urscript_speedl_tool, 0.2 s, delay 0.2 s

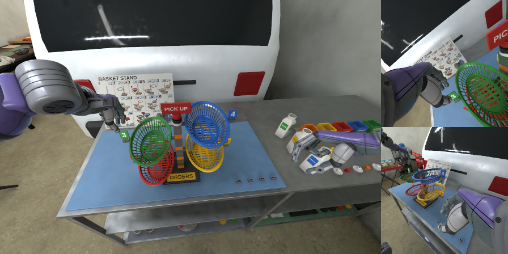R 302 333 208, -45 87 -21, -44 -1 90, 23, tips 15 28 125, 24 66 125, 6 66 125, -10 40 66. L -229 309 336, 0 100 5, 9 5 -99, 22, tips 15 -28 125, 24 -66 125, 6 -65 126, -10 -41 66. Base. Head -6 44. Camera 1387, 0 69 72, 100 0 0

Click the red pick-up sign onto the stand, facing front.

speedl(in_tool([0.000, 0.000, 0.000, 0.00, 0.00, 0.00]), a=5) # right
rq_move(192) # right
set_thumb([0.000, 0.000, 0.000]) # right
set_index([0.000, 0.000, 0.000]) # right
set_middle([0.000, 0.000, 0.000]) # right
set_ring([0.000, 0.000, 0.000]) # right
speedl(in_tool([-0.004, -0.004, 0.076, -0.08, 0.01, 0.00]), a=5) # left
rq_move(196) # left
set_thumb([0.000, 0.000, 0.000]) # left
set_index([0.000, 0.000, 0.000]) # left
set_middle([0.000, 0.000, 0.000]) # left
set_ring([0.000, 0.000, 0.000]) # left
set_base([0.000, 0.000, 0.00])
set_head([0.00, 0.00])
